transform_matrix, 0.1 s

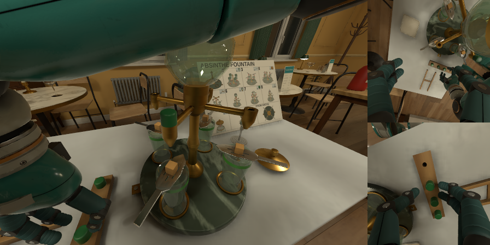R 282 174 60, 0 0 -100, -9 100 0, 37, tips 0 -28 145, 12 27 146, -12 27 147. L 479 122 323, 0 0 -100, -81 -59 0, 104, tips 0 61 146, 12 -60 147, -12 -60 147. Base. Head 1 30. Camera 198 2 300, 87 2 -50, 2 -100 0
right matrix: -0.996 -0.088 0.002 0.282 -0.088 0.996 -0.004 0.174 -0.002 -0.004 -1.000 0.060; gripper: 0.037; thumb: 0.000 -0.028 0.145; index: 0.012 0.027 0.146; middle: -0.012 0.027 0.147
left matrix: 0.592 -0.806 0.001 0.479 -0.806 -0.592 -0.003 0.122 0.003 0.001 -1.000 0.323; gripper: 0.104; thumb: 0.000 0.061 0.146; index: 0.012 -0.060 0.147; middle: -0.012 -0.060 0.147
base: 0.000 0.000 0.000
head: 0.017 0.523

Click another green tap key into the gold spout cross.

right matrix: -0.996 -0.088 0.003 0.281 -0.088 0.996 -0.004 0.174 -0.002 -0.004 -1.000 0.052; gripper: 0.028; thumb: 0.000 -0.020 0.145; index: 0.012 0.019 0.146; middle: -0.012 0.019 0.147
left gripper: 0.105; middle: -0.012 -0.061 0.146
head: 0.020 0.523
